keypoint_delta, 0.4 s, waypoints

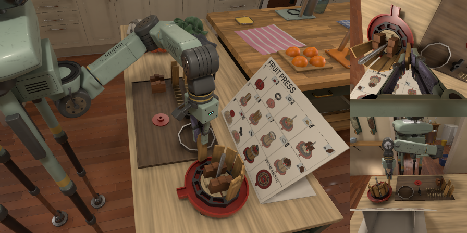R 82 525 434, 10 99 -8, -51 12 85, 11. Base. Camera 702, 0 71 70, 100 0 0

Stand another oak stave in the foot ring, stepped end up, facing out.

R504501480498500509508498490 B500500500
